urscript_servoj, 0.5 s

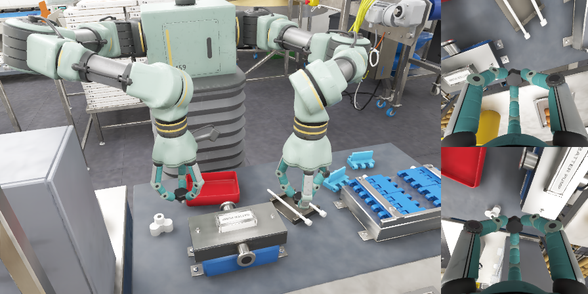R joints 103 24 -110 95 -106 89 -125, 518 -104 156, 1 0 -100, 97 -25 1, 27, tips 0 -22 146, 19 10 146, -19 11 146. L joints 87 23 -84 72 -132 115 112, 600 140 156, 0 0 -100, -20 98 0, 27, tips 0 21 146, 19 -11 146, -18 -11 146. Torso joints 405. Base. Camera 1060 -120 590, -84 17 -52, 22 97 -4
servoj([1.8060, 0.4271, -1.9141, 1.6607, -1.8431, 1.5577, -2.1759]) # right
rq_move(206) # right
set_thumb([0.000, -0.022, 0.146]) # right
set_index([0.019, 0.010, 0.146]) # right
set_middle([-0.019, 0.011, 0.146]) # right
servoj([1.5269, 0.3931, -1.4627, 1.2489, -2.3079, 2.0116, 1.9573]) # left
rq_move(207) # left
set_thumb([0.000, 0.021, 0.146]) # left
set_index([0.019, -0.011, 0.146]) # left
set_middle([-0.018, -0.011, 0.146]) # left
set_torso([0.405])
set_base([0.000, 0.000, 0.0000])

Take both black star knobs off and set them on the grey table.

servoj([1.7650, 0.6729, -1.8323, 2.2401, -2.0345, 1.6404, -1.1238]) # right
rq_move(233) # right
set_thumb([0.000, -0.005, 0.139]) # right
set_index([-0.001, -0.002, 0.135]) # right
set_middle([0.001, 0.000, 0.135]) # right
servoj([1.4373, 0.4458, -1.5580, 1.0806, -2.2088, 1.7710, 1.1950]) # left
rq_move(235) # left
set_thumb([0.000, 0.005, 0.138]) # left
set_index([-0.003, 0.001, 0.133]) # left
set_middle([0.003, 0.001, 0.134]) # left
set_base([0.000, 0.000, 0.0001])
